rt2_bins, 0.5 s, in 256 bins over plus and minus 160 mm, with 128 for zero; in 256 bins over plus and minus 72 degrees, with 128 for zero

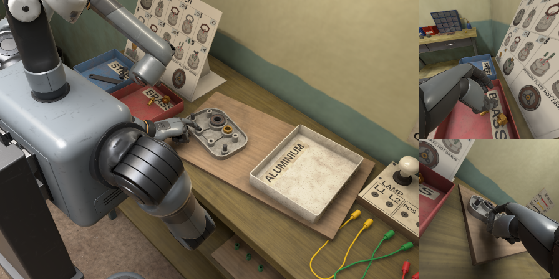R 420 36 15, 36 -17 -92, 82 -42 40, 0, tips 36 77 95, 30 110 121, 6 40 65, -13 37 59. L 508 248 86, 51 4 -86, 3 -100 -3, 25, tips 17 -26 124, 25 -68 125, 6 -68 124, -13 -40 67. Camera -230 -613 969, 54 44 -72, 65 -76 2

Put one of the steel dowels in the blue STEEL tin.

0 128 128 128 128 128 128 254 128 128 128 128 128 128 128 128 128 128 128 128 126 41 147 135 164 84 187 128 128 128 128 128 128 128 128 128 128 128 128
